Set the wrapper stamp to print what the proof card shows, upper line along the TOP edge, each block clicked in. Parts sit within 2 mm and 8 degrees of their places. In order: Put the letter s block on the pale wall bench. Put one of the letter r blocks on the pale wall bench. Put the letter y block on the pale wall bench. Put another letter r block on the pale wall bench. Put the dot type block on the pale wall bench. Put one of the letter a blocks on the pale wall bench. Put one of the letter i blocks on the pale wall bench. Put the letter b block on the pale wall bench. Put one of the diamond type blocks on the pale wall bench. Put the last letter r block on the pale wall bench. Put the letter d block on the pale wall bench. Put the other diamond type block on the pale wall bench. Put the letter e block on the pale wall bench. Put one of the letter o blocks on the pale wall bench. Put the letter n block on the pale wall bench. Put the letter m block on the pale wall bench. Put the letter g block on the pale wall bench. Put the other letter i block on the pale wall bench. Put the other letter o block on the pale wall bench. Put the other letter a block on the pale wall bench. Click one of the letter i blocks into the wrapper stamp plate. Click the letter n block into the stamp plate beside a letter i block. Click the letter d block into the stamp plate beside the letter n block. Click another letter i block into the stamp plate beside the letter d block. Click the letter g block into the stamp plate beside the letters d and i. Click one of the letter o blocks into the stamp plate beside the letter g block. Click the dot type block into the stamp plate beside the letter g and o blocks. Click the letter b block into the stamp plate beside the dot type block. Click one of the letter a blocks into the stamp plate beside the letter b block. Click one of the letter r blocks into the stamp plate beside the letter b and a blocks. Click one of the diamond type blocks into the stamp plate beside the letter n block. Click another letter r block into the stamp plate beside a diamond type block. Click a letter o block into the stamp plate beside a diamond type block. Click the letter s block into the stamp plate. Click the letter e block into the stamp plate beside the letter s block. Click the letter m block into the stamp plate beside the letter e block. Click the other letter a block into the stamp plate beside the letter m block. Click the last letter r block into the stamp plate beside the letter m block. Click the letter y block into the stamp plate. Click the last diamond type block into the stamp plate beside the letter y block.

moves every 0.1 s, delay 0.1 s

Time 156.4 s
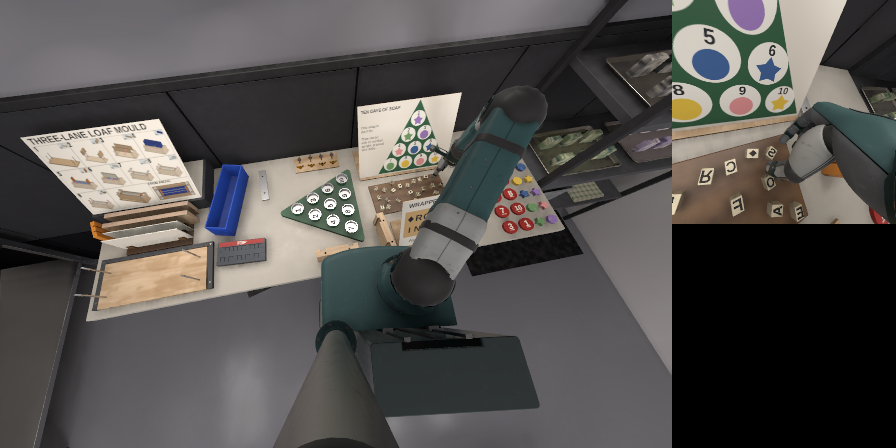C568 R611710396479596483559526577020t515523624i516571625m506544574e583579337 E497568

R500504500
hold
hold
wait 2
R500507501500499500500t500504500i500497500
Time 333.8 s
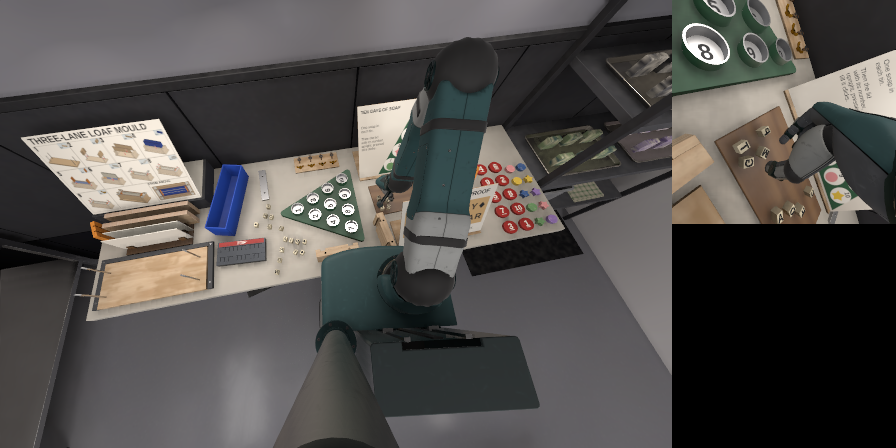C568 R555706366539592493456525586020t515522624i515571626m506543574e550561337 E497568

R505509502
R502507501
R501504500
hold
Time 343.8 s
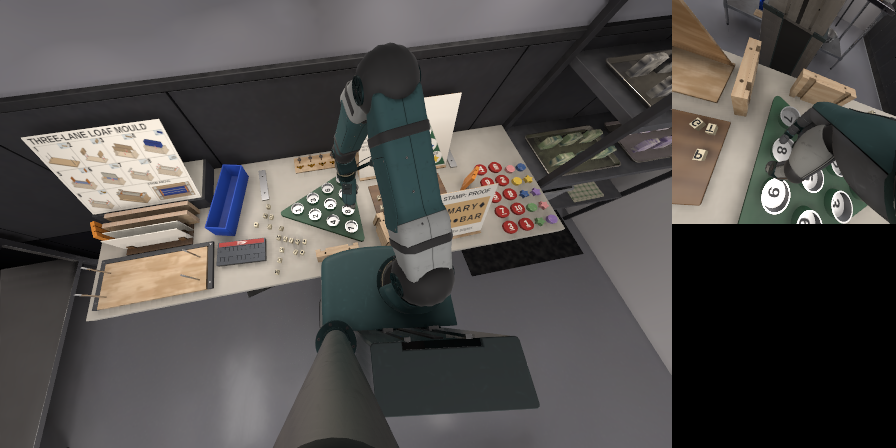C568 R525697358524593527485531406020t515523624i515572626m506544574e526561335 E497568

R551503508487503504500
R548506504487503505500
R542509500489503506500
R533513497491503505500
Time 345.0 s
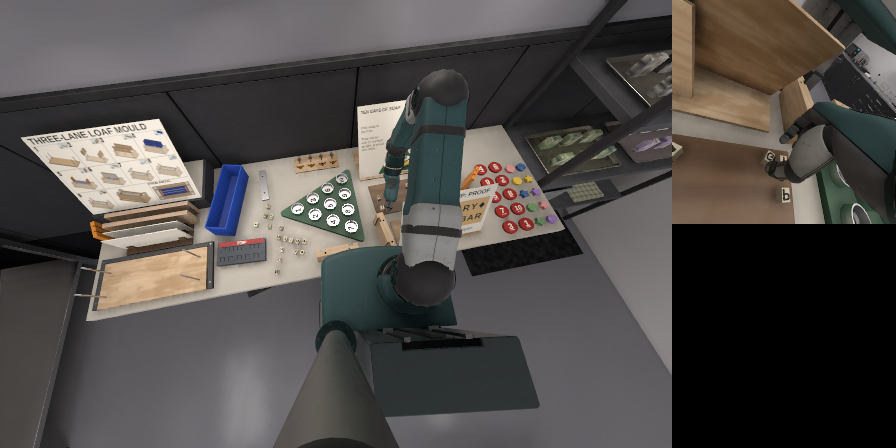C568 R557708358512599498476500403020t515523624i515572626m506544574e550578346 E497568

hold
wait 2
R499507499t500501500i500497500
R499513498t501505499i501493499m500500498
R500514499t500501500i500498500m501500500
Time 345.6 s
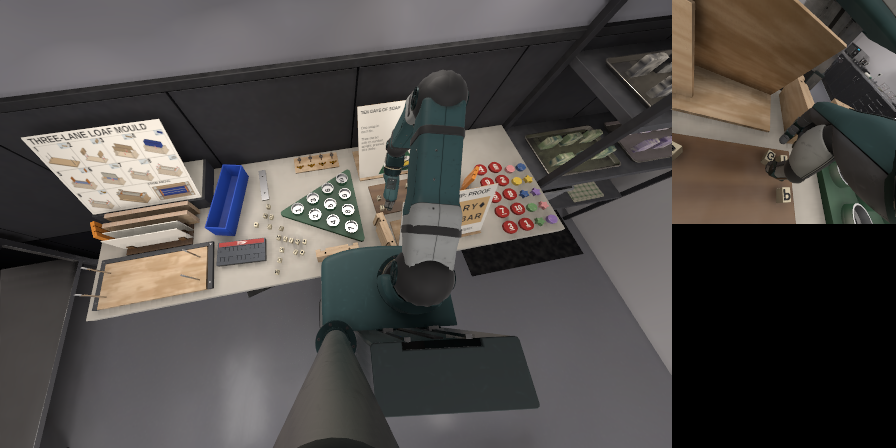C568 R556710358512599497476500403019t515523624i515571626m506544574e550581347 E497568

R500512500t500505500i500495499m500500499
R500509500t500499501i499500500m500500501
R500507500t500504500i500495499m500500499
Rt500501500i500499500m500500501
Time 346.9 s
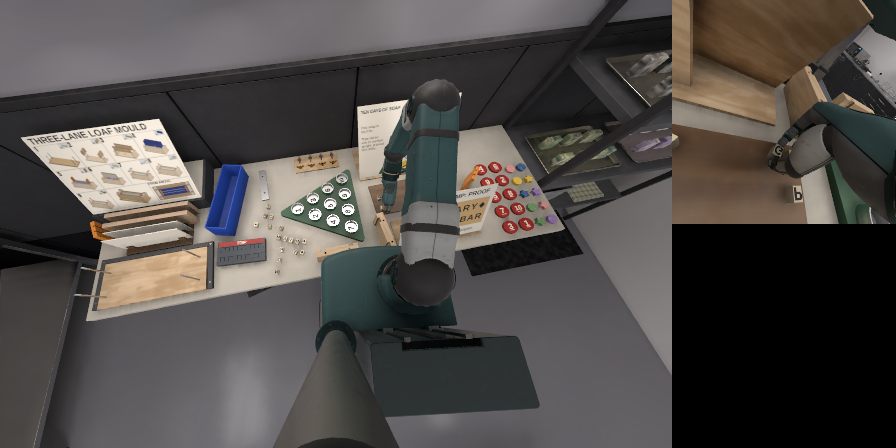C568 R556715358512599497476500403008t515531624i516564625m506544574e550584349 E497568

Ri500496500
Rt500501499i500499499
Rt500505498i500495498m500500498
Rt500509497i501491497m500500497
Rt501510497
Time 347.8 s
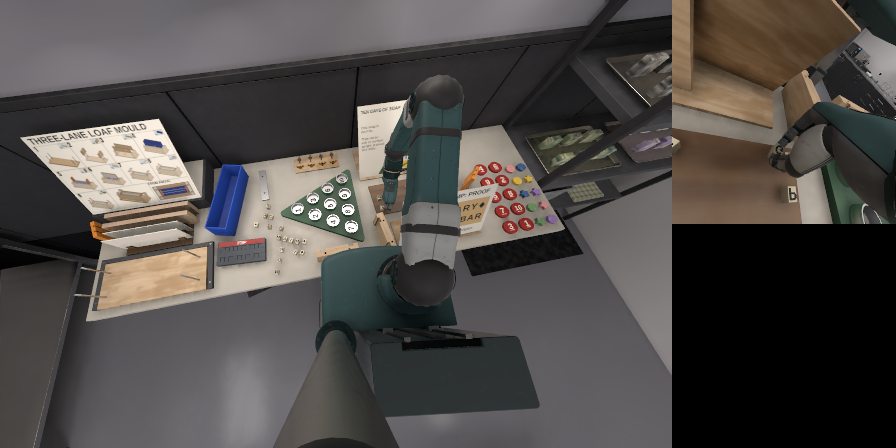C568 R555709358513599498476501403004t515534624i515562625m506544569e549579347 E497568

R471471501503501492500
R457481498505501489500t501508498m500500497
R450491494507501488500
R449497489509501489500m500500497
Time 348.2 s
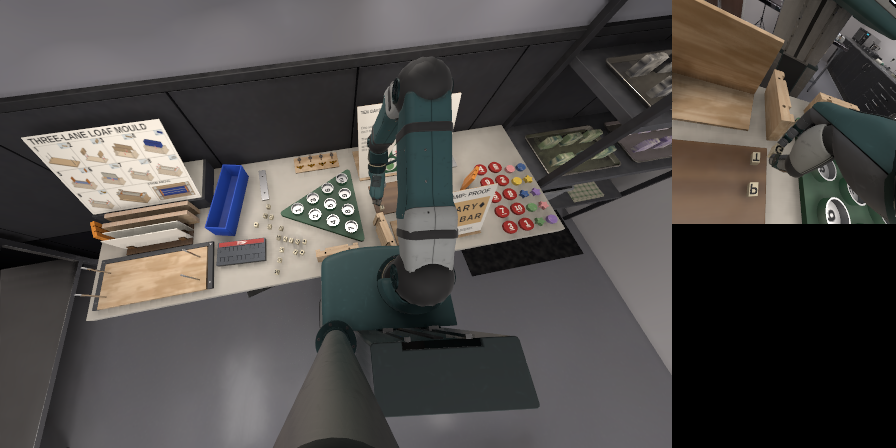C568 R536700356529595507476514404005t515533624i515562625m506544566e534569342 E497568

R451499484510501491500
R453501480510501492500m500501497
R455502478511501494500
R456502476511500496500
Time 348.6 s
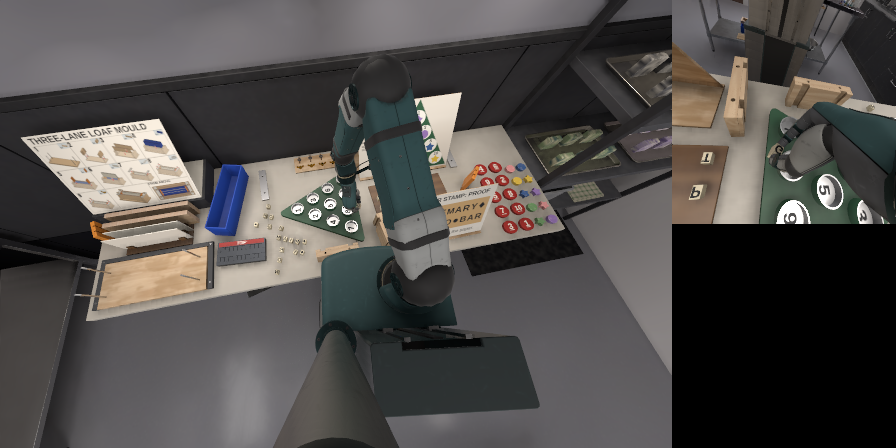C568 R517700348540590520477530408005t515533624i515562625m507545563e514565333 E497568

R458502474511500498500
R460502472511500499500
R461503471511499500500
R462502470510499502500
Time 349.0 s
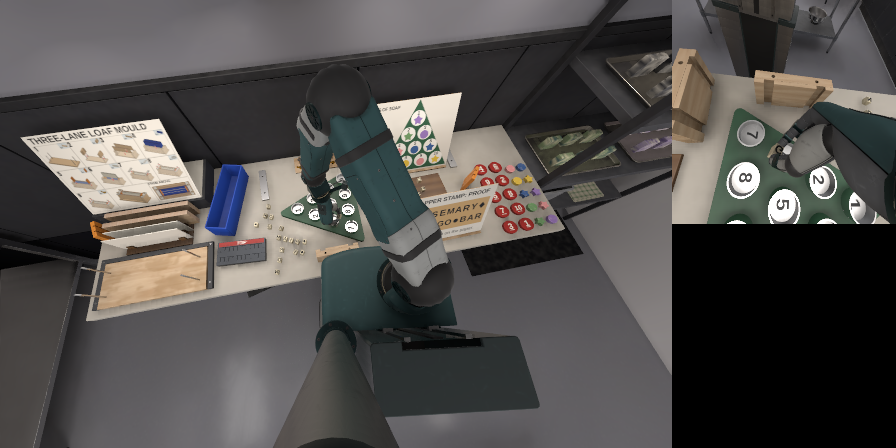C568 R498701336542584535479546414005t515533624i515562625m507545562e498562321 E497568

R464502469509499503500
R465502468508498504500
R465503467508498505500
R466503466507499505500
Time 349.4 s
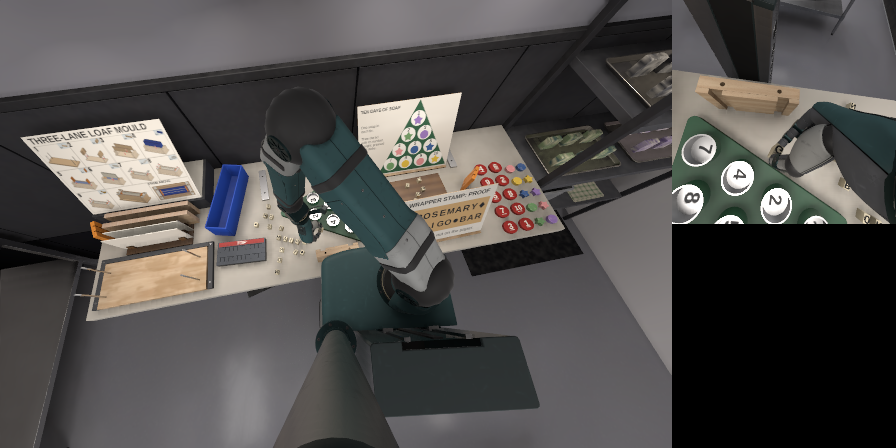C568 R479702318536580548478557421005t515533624i515562625m507545562e487560306 E497568

R466503465506499506500
R467504464505498506500
R469507464504499506500
R470510465504499507500
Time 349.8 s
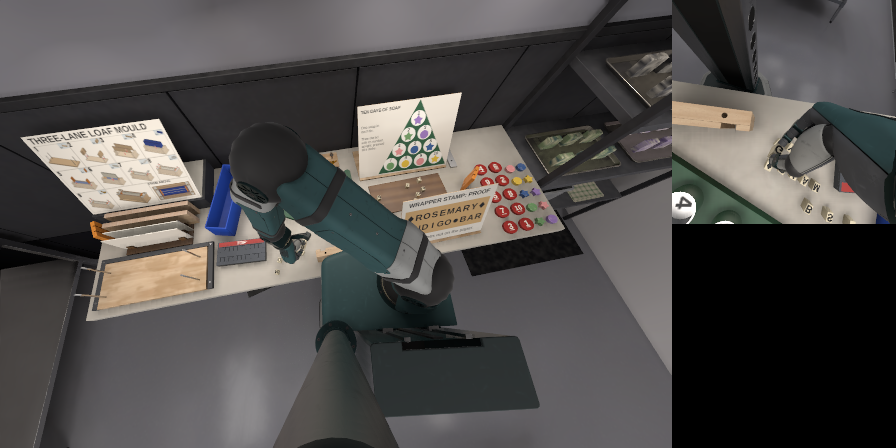C568 R466703304530579553474560424005t515533624i515562625m507545562e479560291 E497568

R475514470503499506500
R483519478501500504500
R490520487501500503500
R495519495
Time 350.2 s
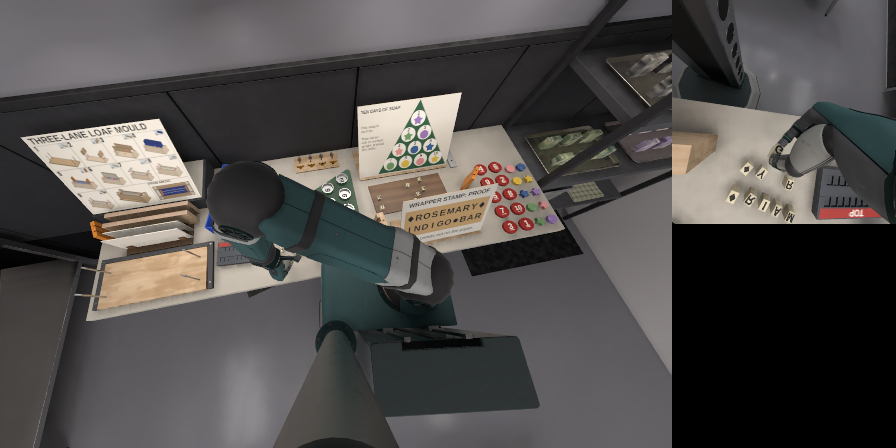C568 R457712293524580555471560426005t515533624i515562625m507545562e472566283 E497568

R500516500
R501513501
R500510500
R500507500
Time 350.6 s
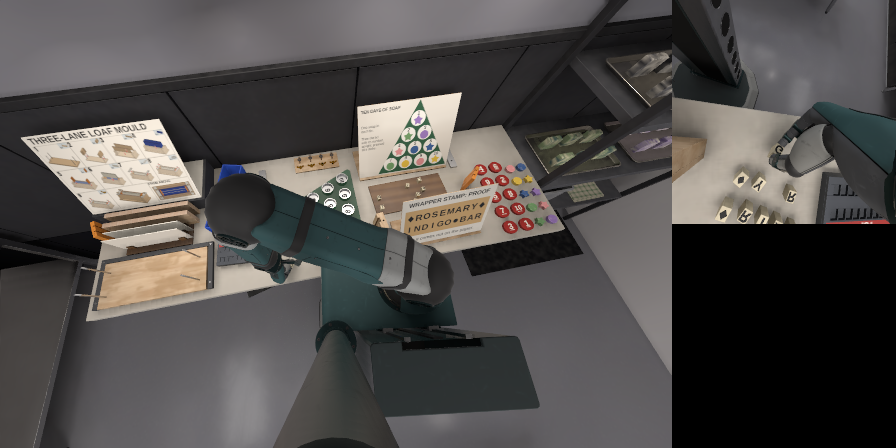C568 R457717293524580556471560426005t515533624i515562625m507545562e469572283 E497568

R500504500
hold
hold
hold
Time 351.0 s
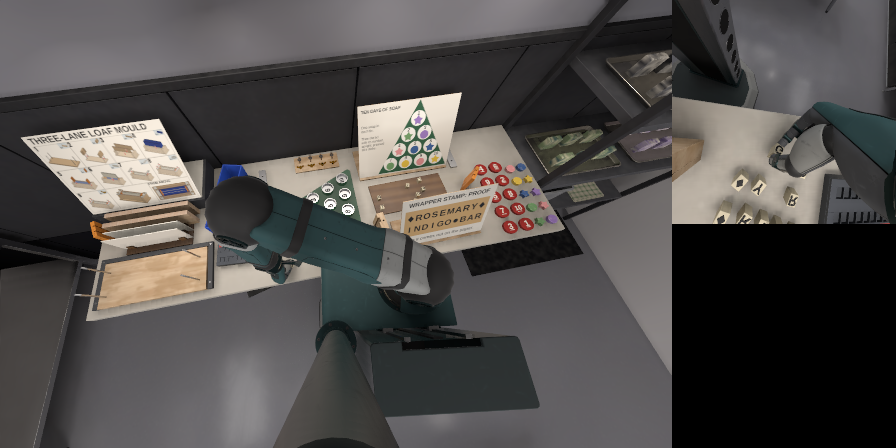C568 R457718293524580556471560426005t515533624i515562625m507545562e469572283 E497568

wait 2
Rt500504499i501496499
Rt500499500i500499500
Rt500498500i500502500
Rt500496500i500504500
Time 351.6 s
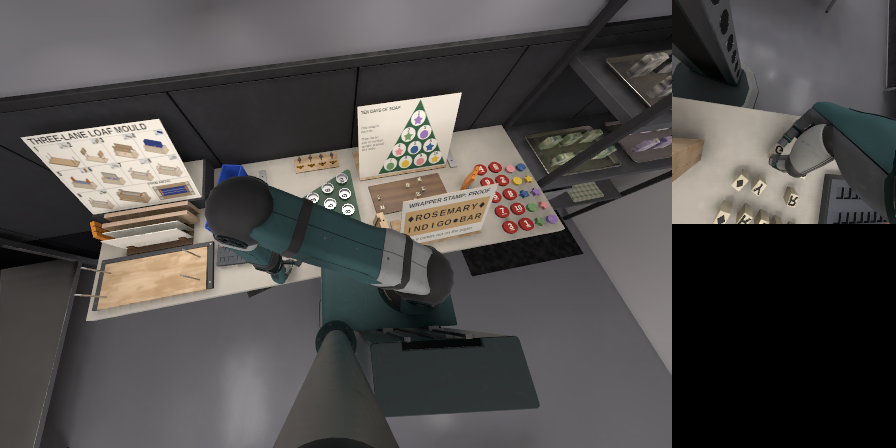C568 R457718293524580556471560426007t515532624i515562625m507545562e469572283 E497568

Rt500492500i500509500m500500502
Rt500491500m500497504
Rt500494500m500498507
Ri499507501m500498508
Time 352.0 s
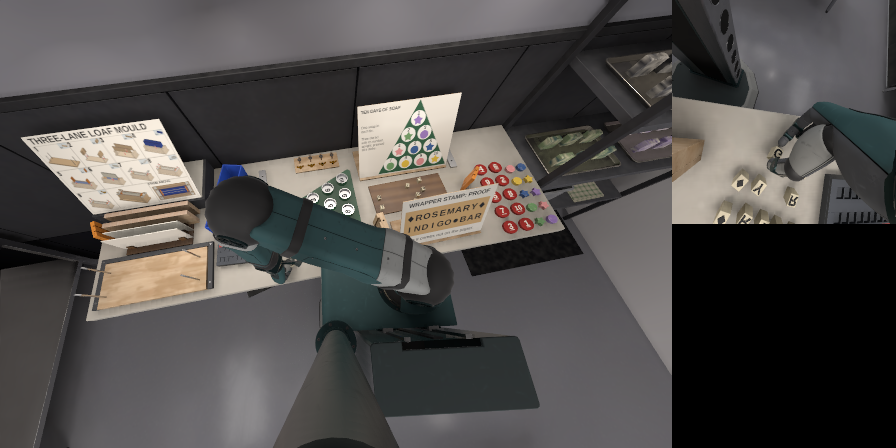C568 R457718293524580556471560426016t515524624i516566624m507543565e469572283 E497568

Ri499508501m500500506
Ri499509502m500501504
R500495500i499510502m500500502
R500485500m500501502
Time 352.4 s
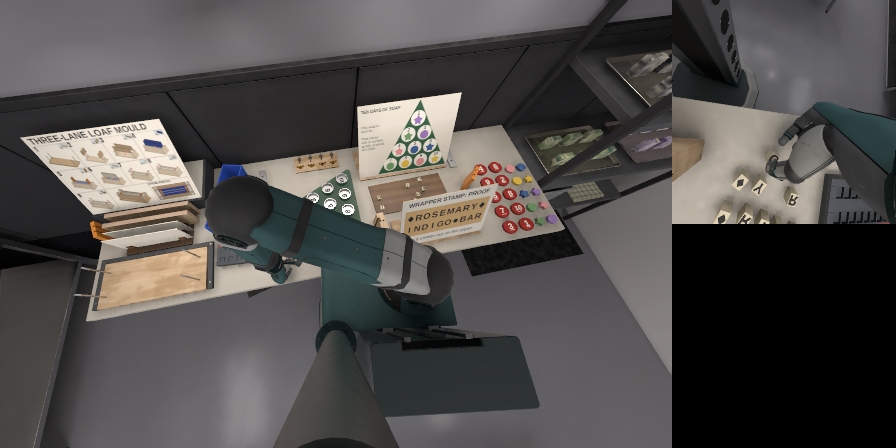C568 R457717293524580556471560426018t515523624i516568625m507543572e469571283 E497568

R501476504500503500500i499508501
R504472511500509500500i500499500
R509476520500515500500i500495499
R513484528500521500500
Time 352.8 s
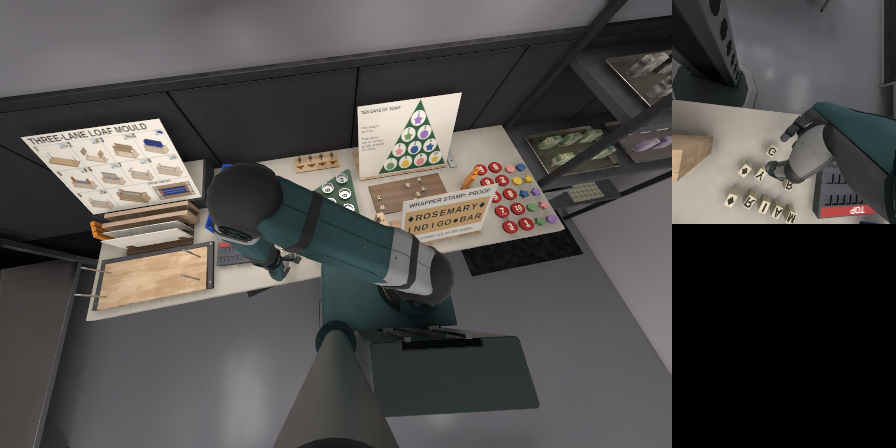C568 R459707297528580553464560429022t515523624i515576626m507544574e476562286 E497568

R518490533500525501500
R523493535501526502500
R526495534501527502500i500499500
R529496534501527502500
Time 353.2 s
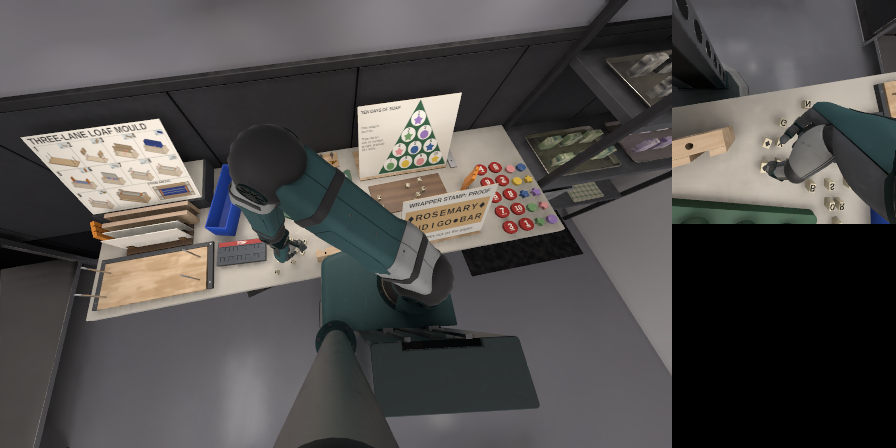C568 R469703312546580538436560451020t515523624i515572625m507544574e483559298 E497568

R531496534501527502500
R533496533501526502500
R535497533501526503500
R537497532502526503500
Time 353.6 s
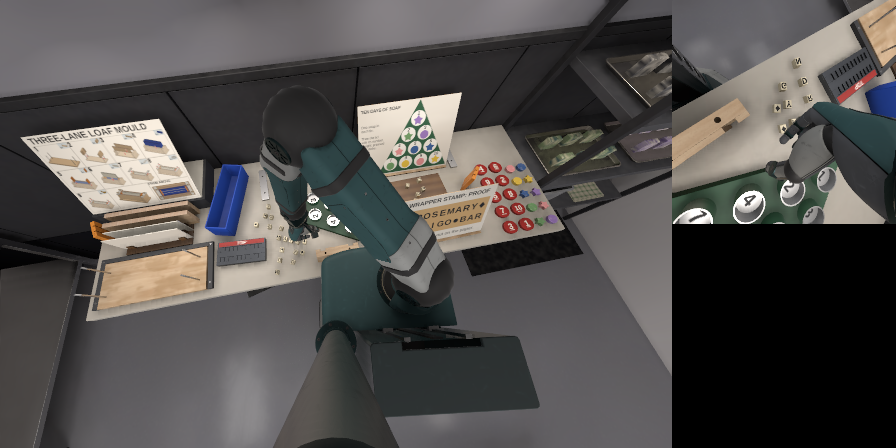C568 R482701324554581521422558478020t515523624i515571625m507544574e494556311 E497568

R537497532502526503500
R539497531502527503500
R540497531502527503500
R542497530503526503500
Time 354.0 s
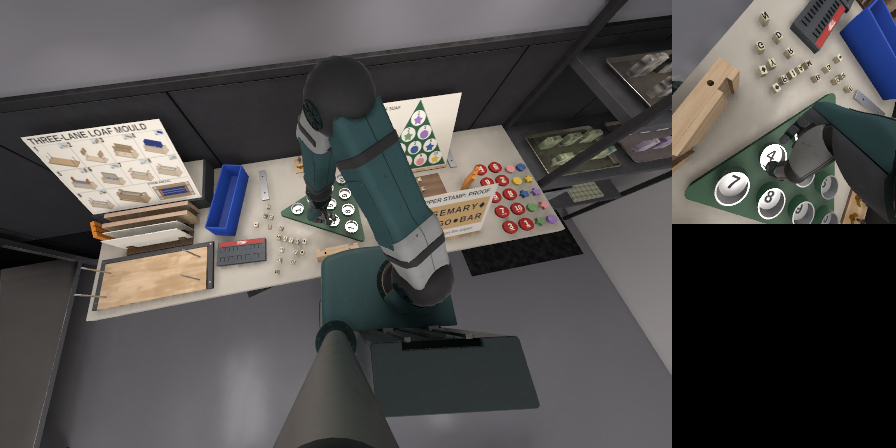C568 R498700337555583500417555513020t515523624i515571625m507544574e508555321 E497568

R544497530503526503500
R545497530503526503500
R546497530504526503500
R548497529504526503500
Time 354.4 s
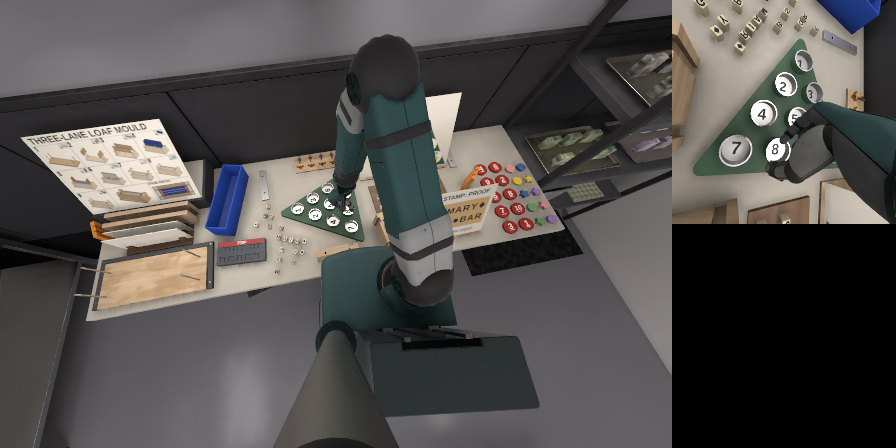C568 R515699350548586483427550547020t515523624i515571625m507544574e523554328 E497568

R549497529504526503500
R551497529505526503500
R552498529505525502500
R553499528505525502500
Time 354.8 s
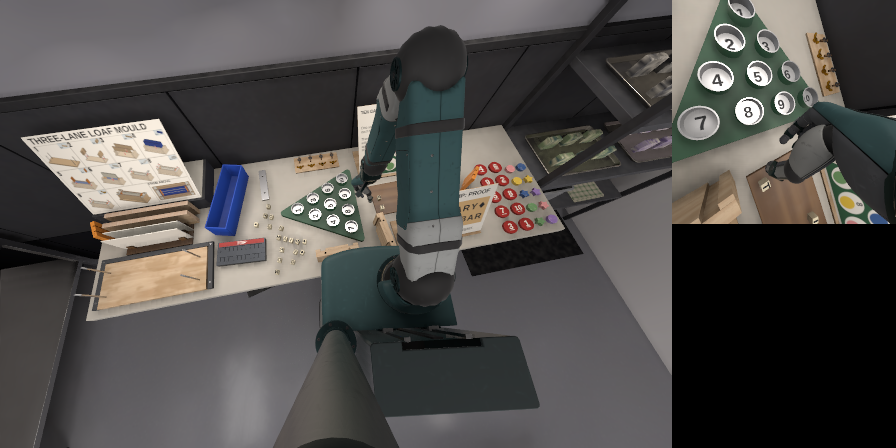C568 R535698361535589471451543575020t515523624i515571625m507544574e539554331 E497568

R553500527505525502500
R553501526506524502500
R552502525506523502500
R551504524506522502500
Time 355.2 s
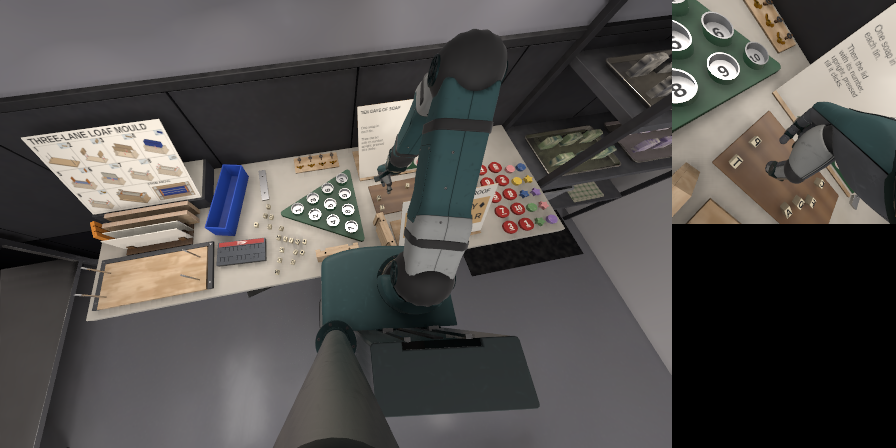C568 R557698373519593468481536591020t515523624i515571625m507544574e553557333 E497568

R547507522506520502500
R540508518505517502500
R531510514504513501500
R522511510504510501500
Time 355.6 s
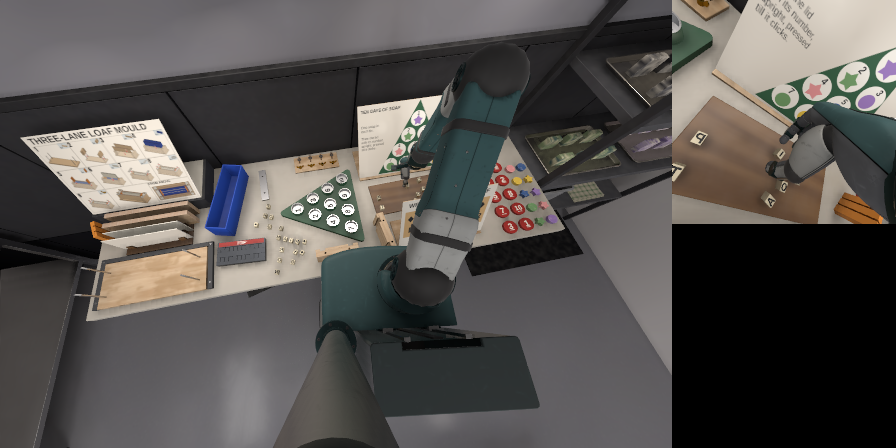C568 R575702383506595471509529595020t515523624i515571625m507544574e563563335 E497568

R516511507503507501500
R511511505502505500500
R507511502501503500500
R503509501
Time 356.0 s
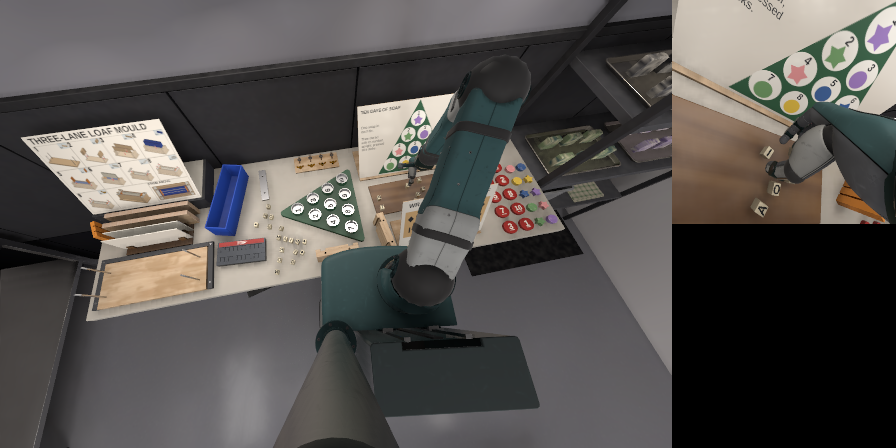C568 R580707385502596473517526595020t515523624i515571625m507544574e567568338 E497568

R501506501
hold
hold
hold
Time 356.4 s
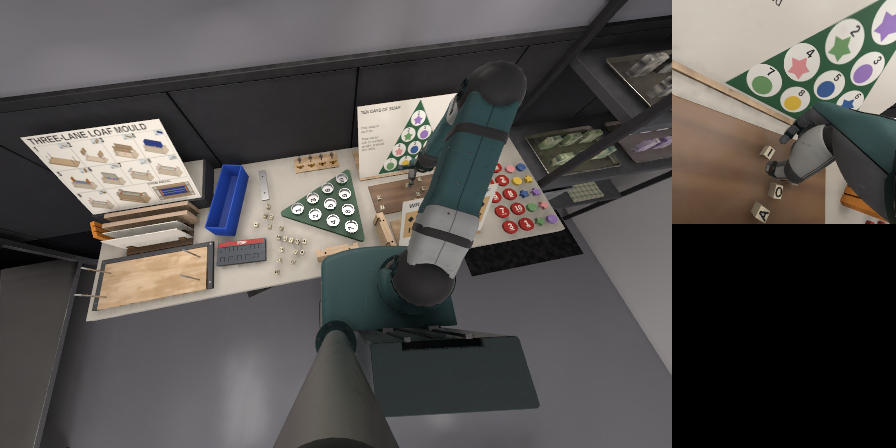C568 R581708386503596473517526595020t515523624i515571625m507544574e567569338 E497568

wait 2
R500507500t500501500i500498500
R501513499t501505499i501494499m500500499
R501514499t500501500i500499500m499500500
R500512500t500504499i500496499m500500499
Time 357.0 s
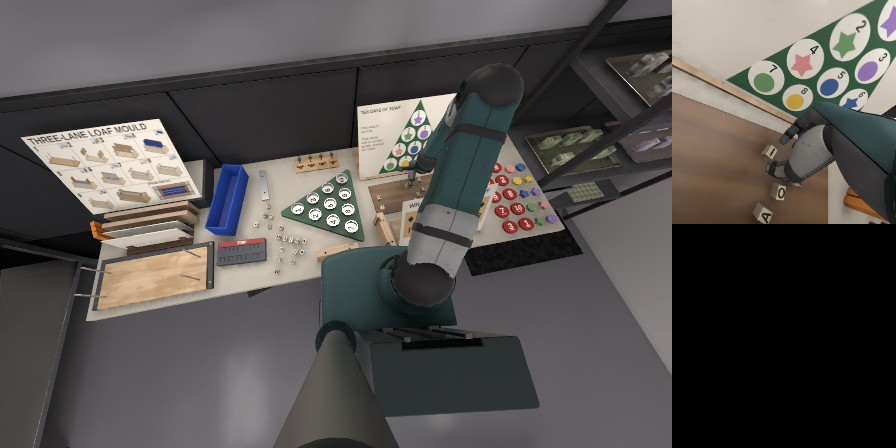C568 R581712385503596473517526595016t515525624i516568625m507544574e568573340 E497568

R500509500t500499500i500501500m500500501
R500507500t500503500i500496500m500500499
Rt501506499i501493499m500500497
Rt501508498i501491498
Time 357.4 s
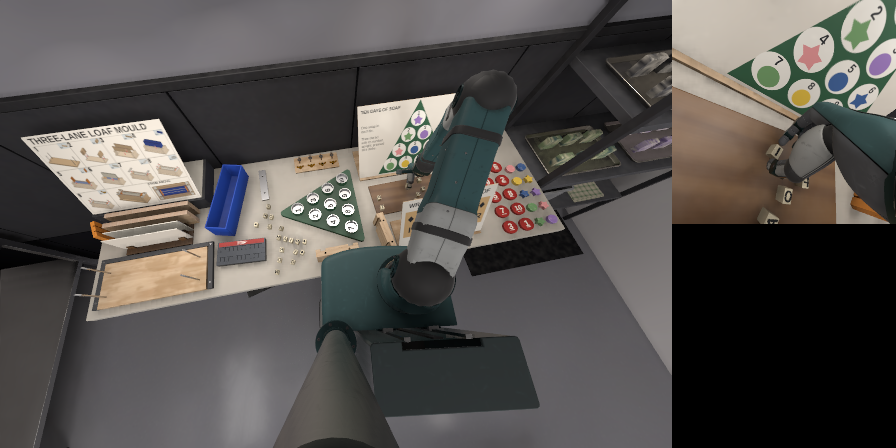C568 R581716385503596473517526595014t515526624i516567625m506544573e568575341 E497568

Rt500499500i500501500m500500502
Rt499496502i499506502m500500502
Rt499495502i499507502m500500502
Rt500500501i499500500m500500501
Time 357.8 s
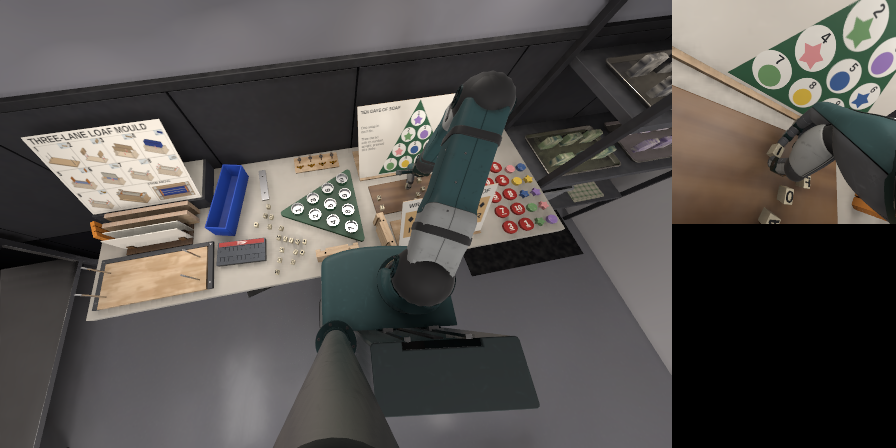C568 R581716385503596473517526595015t515526624i515568626m506543573e568575341 E497568

Rt500499500i499500500
hold
Rt500506500i501495500
Rt500505500i501494500
Rt500505500i501494500
